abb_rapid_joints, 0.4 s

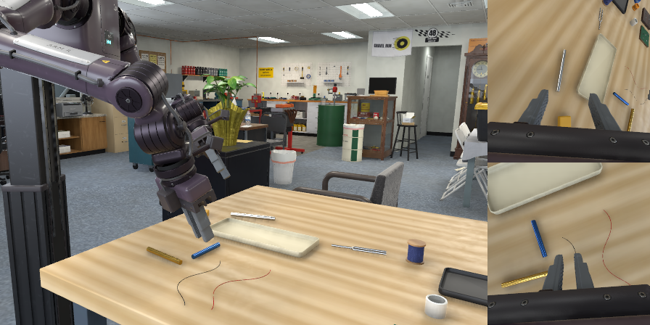R joints -11 66 0 83 -60 -4 -144, 428 -476 74, 31 24 -92, 62 -78 1, 16. L joints 20 18 -60 100 -17 -50 -99, 451 -122 116, 48 -50 -72, -22 -87 45, 60. Torso joints 898. Camera 486 -1172 334, 2 98 -18, 100 -2 1
T_ROB_R: MoveAbsJ [-11.4,65.5,0.0,83.3,-59.9,-4.2,-144.4], vmax, fine, tool0;
T_ROB_R: g_MoveTo 15.8;
T_ROB_L: MoveAbsJ [20.4,17.9,-60.2,99.7,-17.2,-49.8,-99.1], vmax, fine, tool0;
T_ROB_L: g_MoveTo 60.1;
Set_torso [897.9];

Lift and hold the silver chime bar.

T_ROB_R: MoveAbsJ [-7.3,67.1,-4.0,77.4,-61.8,-0.6,-150.9], vmax, fine, tool0;
T_ROB_L: MoveAbsJ [31.2,8.6,-74.4,89.5,-8.4,-62.7,-105.3], vmax, fine, tool0;
